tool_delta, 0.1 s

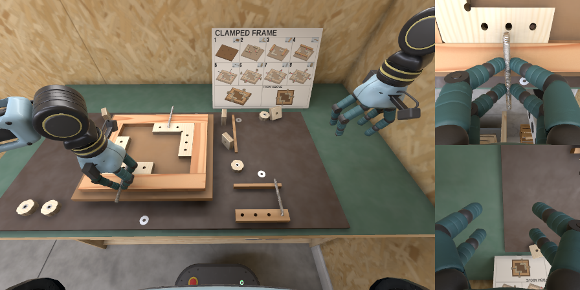R 342 332 320, 0 100 0, -100 0 0, 57, tips 19 -36 131, 19 36 131, -19 36 131, -19 -36 131. L -243 413 213, 1 100 0, 100 -1 0, 2, tips 19 9 131, 19 -10 131, -19 -8 131, -19 10 130. Base. Head 0 52. Camera 529, 0 79 61, 100 0 0

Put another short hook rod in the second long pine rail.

R500500500500500500501t500500500i500500500m500500500 L503500500501500502498t500490496i500515493m500515492r500486494 B500500500 E500500
